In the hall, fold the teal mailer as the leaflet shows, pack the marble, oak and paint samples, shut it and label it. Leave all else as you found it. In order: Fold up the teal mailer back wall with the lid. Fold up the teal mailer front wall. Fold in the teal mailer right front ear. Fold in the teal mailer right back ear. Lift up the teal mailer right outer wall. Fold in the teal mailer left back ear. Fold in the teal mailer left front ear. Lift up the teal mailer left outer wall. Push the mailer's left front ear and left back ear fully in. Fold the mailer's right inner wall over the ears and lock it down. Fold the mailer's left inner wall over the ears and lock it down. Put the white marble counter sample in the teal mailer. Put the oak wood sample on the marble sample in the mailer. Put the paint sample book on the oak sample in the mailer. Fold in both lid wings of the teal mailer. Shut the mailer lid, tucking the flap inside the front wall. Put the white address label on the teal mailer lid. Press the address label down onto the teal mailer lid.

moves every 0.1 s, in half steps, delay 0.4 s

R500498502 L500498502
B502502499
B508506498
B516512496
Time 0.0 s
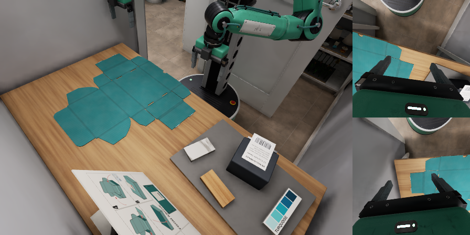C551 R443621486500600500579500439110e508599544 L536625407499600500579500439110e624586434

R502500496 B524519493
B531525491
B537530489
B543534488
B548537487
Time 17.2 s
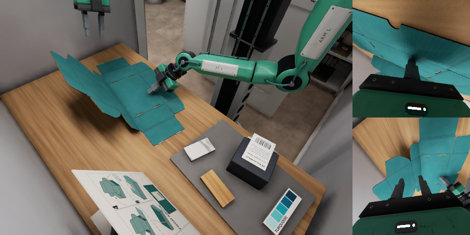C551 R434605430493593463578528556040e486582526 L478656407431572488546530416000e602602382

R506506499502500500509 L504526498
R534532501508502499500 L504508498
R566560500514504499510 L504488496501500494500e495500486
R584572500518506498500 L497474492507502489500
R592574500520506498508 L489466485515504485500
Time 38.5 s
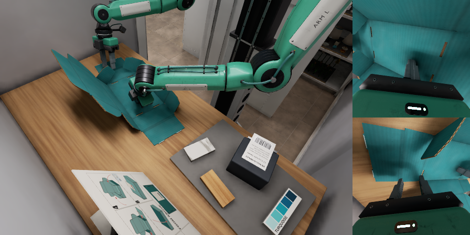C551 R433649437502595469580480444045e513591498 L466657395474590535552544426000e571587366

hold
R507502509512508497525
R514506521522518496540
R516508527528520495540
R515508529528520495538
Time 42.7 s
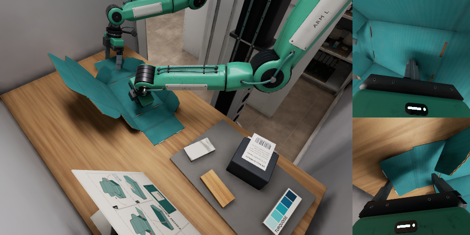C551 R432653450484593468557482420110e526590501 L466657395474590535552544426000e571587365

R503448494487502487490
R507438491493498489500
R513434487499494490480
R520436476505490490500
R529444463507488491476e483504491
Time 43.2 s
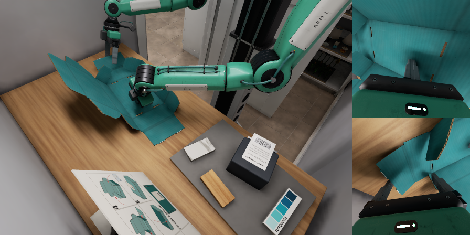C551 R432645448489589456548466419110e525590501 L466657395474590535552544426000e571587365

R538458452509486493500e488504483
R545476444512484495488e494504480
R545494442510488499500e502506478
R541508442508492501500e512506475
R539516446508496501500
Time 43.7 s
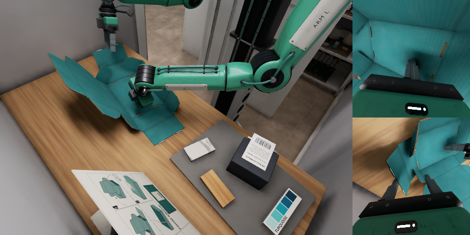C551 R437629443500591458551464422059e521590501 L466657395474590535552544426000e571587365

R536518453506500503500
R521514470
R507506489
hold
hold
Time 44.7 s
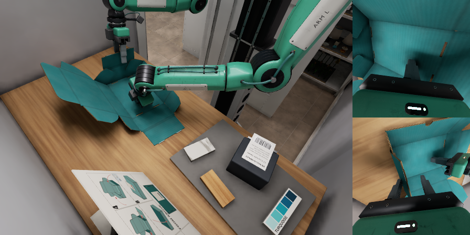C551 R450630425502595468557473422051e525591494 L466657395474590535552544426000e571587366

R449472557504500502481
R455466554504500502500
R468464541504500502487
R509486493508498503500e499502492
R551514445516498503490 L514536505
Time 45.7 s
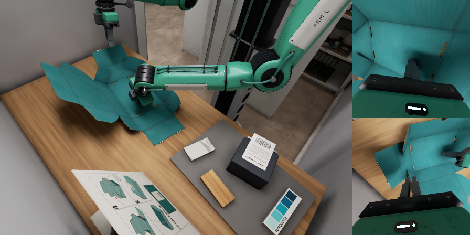C551 R441622435500597476558481421003e516591498 L466657395474590535552544426000e571587365

R527600469 L563484416477506508500
R514600483500500500500 L563492402470508507500e566494436
R507588493 L555496397470510507500
R502568500 L530500391470510507500
R500548502 L505502395472512505500
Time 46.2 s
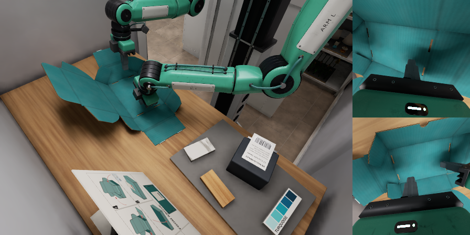C551 R457640416498599488560492420000e524593488 L475652386474593526549536421000e584589357

R500534502 L471502404480516502500
R500526502 L444502415492518501500
R500524502 L423500425502520500500
L414502439508520501500
L422504483511518513500
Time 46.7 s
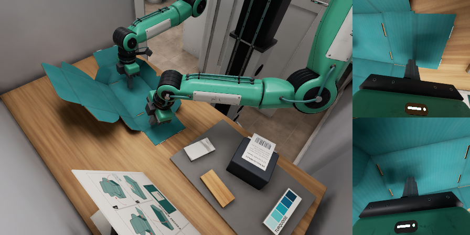C551 R458658415498599488559491420000e524593487 L484652361470595506541518410000e592586345

L442508527510516523500
L472506547508512523500
L492500543506508518500
L500498524503504510500
hold
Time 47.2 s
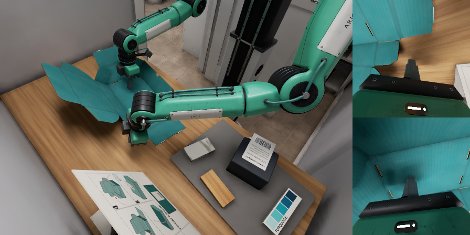C551 R458659415499599488559491420000e523593487 L464653345466593514521522405000e573579340

hold
hold
hold
L498500504
L497502506
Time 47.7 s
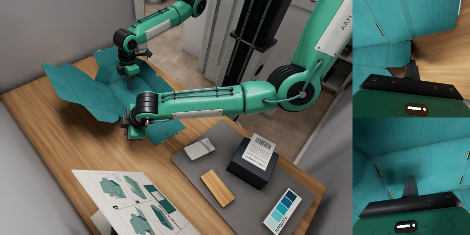C551 R458659415498599488559492420000e523593487 L462653352457588519514527405000e576581342

hold
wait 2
L515496513
L534492523e539508492
L545494530
L547502534
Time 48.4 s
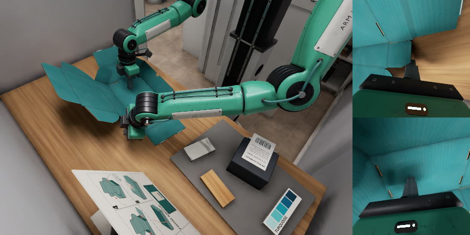C551 R458659415498599488559492420000e523593487 L462653352457588519514527405000e575581342

L546508538
L540510541
L532508543
L524504548
L515500553
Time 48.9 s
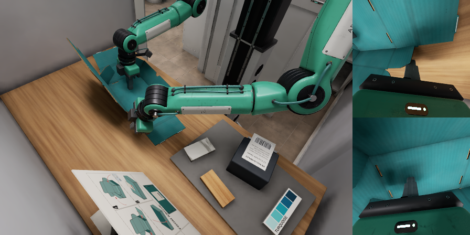C551 R458659415498599488559491420000e523593487 L470650358456588519514528405000e586583341

L507498554
L497496553
L490496549
L480496546
L473496539
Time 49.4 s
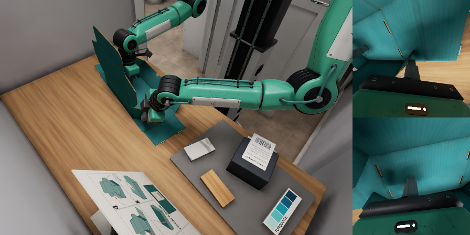C551 R458659415498599488559492420000e523593487 L477650370457588519514527405000e591586347

L469498533
L472498521
L497496490
L526494455
L538496434500496500500
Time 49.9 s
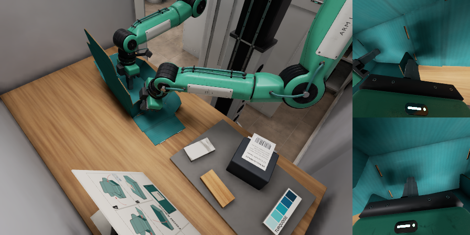C551 R458659415498599488559492420000e523593487 L473649381457588519514527405000e587588352

L540498434500492498500
L556504451499480492500e551498481
L574510475497468486500
L594514498494460482500
L606514513494456480500
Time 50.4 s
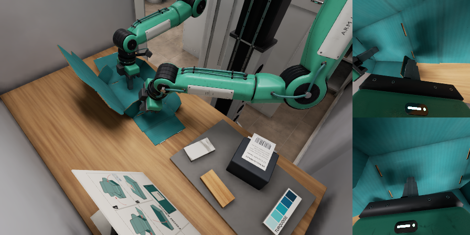C551 R458659415498599488559491420000e523593487 L476648373457588518516527405000e592587348

L607512528497462484500
L600510539499472490500
L583508553502486496500
L560504563504496500500
L522504562506500503500e524500526
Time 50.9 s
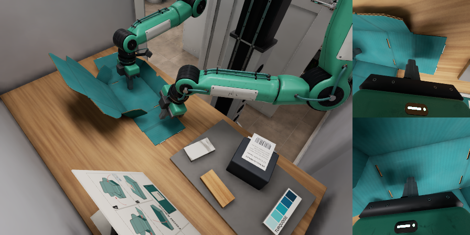C551 R458659415498599488559492420000e523593487 L496650370464593505544521413000e607589353

L489504555506500503500e494506523
L465502531506500503500
L453496512
L451494488
L454494480
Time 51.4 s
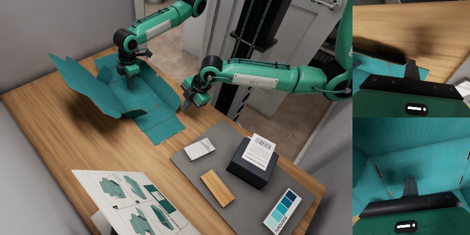C551 R458659415498599488559492420000e523593487 L515652383467594503556522420000e624589363

L448498479
L444500483
L443504489
L444498497
L449496509
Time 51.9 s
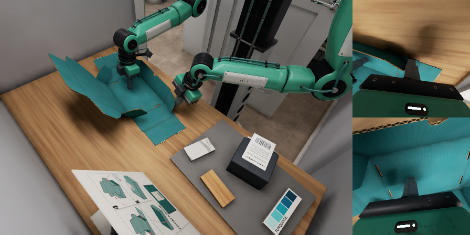C551 R458659415498599488560492420000e523593487 L504650384464593505555526421000e613591363

L449494519
L454494528
L463494533
L471498537e471500517
L483498534
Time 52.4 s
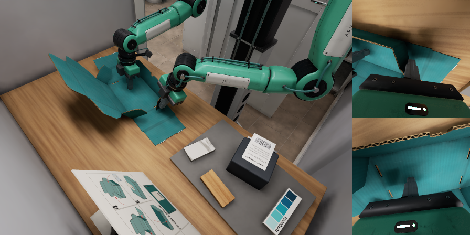C551 R458659415498599488559491420000e523593487 L490650384465594506555525421000e599592365

L510496501
L537494467
L554496451
L554498457500502498521
L541500464499504492500
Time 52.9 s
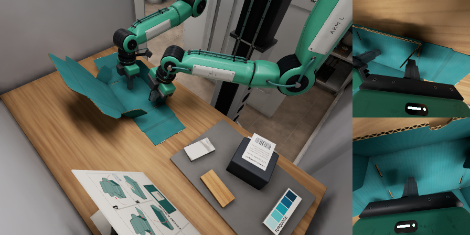C551 R458659415498599488559491420000e523593487 L483649391465594505555525421000e593592369

L521502470499504486538
L502504474499504484500
L488508475498504482529
L484508475498506480500
L484506477498506478530
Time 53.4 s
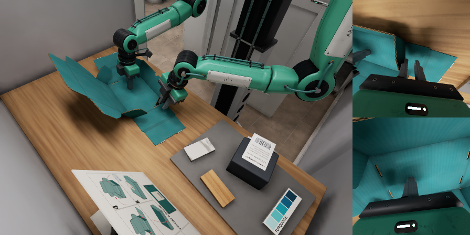C551 R458659415498599488559492420000e523593487 L495648381468595506555523419031e603591361

L484506477498506478500
L488508475498506480519
L499514466499504484500
L514520457499502488500
L522526454499502494500
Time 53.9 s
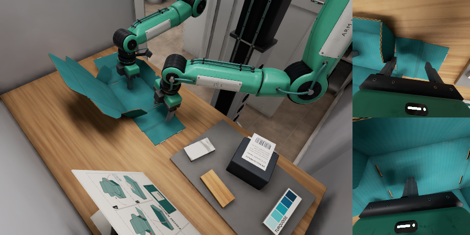C551 R458659415498599488559491420000e523593487 L493649375484599505554513417091e594590358

L522530460
L514530479e509498487
L505528493500500498500
L498516500
hold
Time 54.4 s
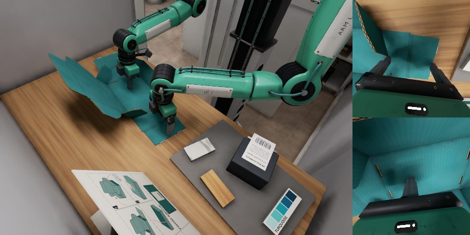C551 R458659415498599488559491420000e523593487 L494654366497600505552506415110e588588354

hold
hold
L497508508
L493506515
L492504521
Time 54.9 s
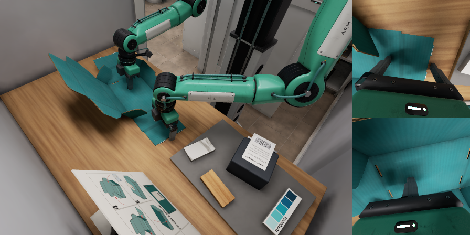C551 R458659415498599488559491420000e523593487 L496658363498600503553504415110e588588353

L490502527506500503500
L492502523
L493500517504500504500
L493496517501500510500
L493492517496500518500
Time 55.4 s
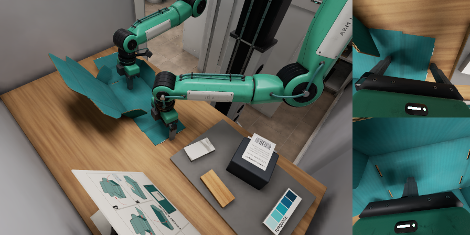C551 R458659415498599488559492420000e523593487 L495658364498600502553503415110e588588354

L495488516494500523500
L495488516494500525500
L493490517496498524500
L493490515496496522500
L493490513500494522500
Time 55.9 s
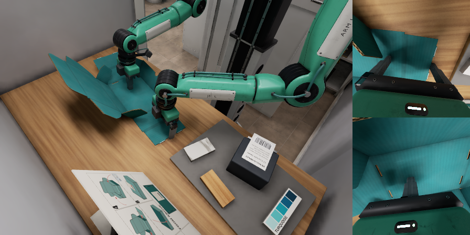C551 R458659415498599489560492420000e523593487 L495657364490600498553504415110e593589354

L491488513504492520500
L491486511510488517500
L491484509513484515500
L491484507515482515500
L491482507515484513500
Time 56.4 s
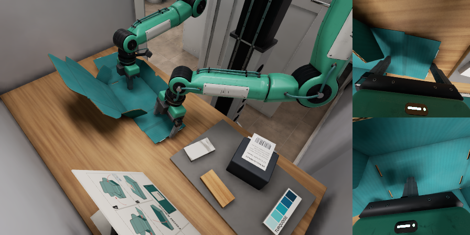C551 R458659415498599489560492420000e523593487 L495655364473596492554508416110e601590355

L491474507517488513500
L493464509517490514500
L495454509517494513500e521496490
L495446510515498509490e514494483
L491436513512502503500
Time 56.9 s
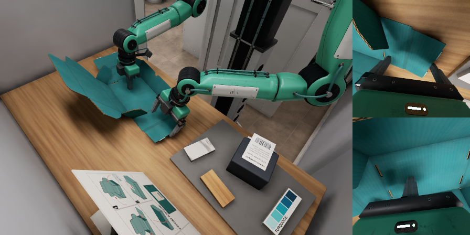C551 R458659415498599489560492420000e523593487 L494651363461592496563524426110e608590357

L487434517510504497473
L480436528509508491500
L472442541507512489477
L462458552503516488500
L455474562501516488489
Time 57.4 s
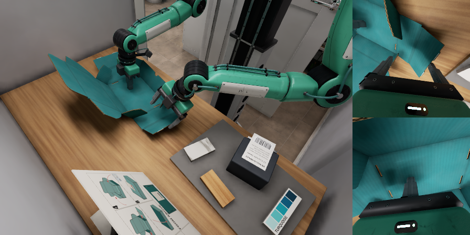C551 R458659415498599488560492420000e523593487 L493639365454589506563537431100e611589355

L455492562499512490500
L457506560497506492500
L459516556495502492500
L462518550493502495500
L477512530
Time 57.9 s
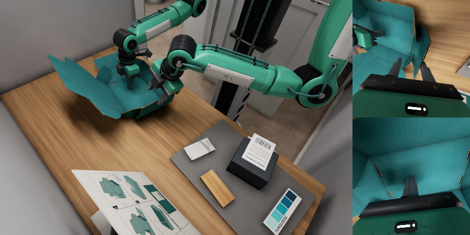C551 R458659415498599488560492420000e523593487 L485626377465593514558533426052e593589356

hold
hold
hold
hold
hold
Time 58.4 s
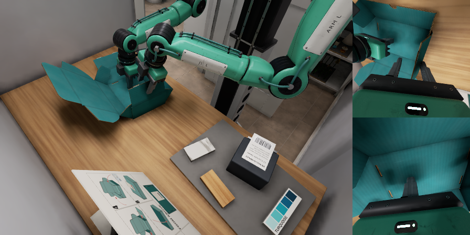C551 R458659415498599488559491420000e523593487 L476629389470595511558527423052e583590362

L509490471500500500497
L521478444498498498500e520494458
L532472431498498498491
L536470434498500496481
L537466442
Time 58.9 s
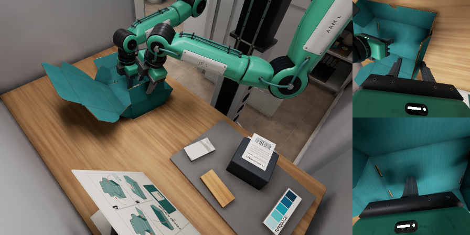C551 R458659415498599488559491420000e523593487 L477628387470595511558528423049e584590361

L532464453496506498516
L516484476492534503500
L500508500488566505532
L491522513489582507500
L489522515489584507515
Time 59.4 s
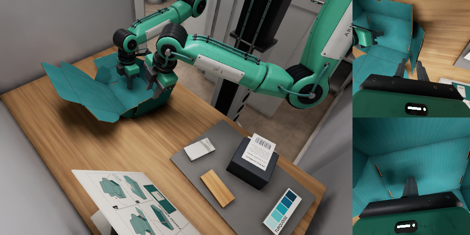C551 R458659415498599488559492420000e523593487 L486621372471595510558525423030e590588352

L491522513487584507500
L491520513487584507516
L491520515487584507500
L493520515489584507515
L493520515489584507500
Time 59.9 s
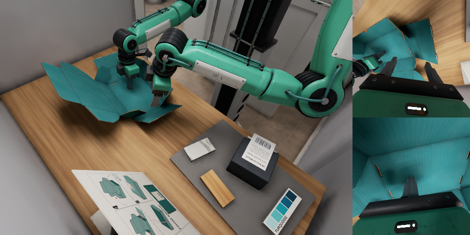C551 R458659415498599488559492420000e523593487 L485624373475595517492515401078e588581336

L491518513489578507500
L493512509492548505500
L498504502496518502500
hold
hold
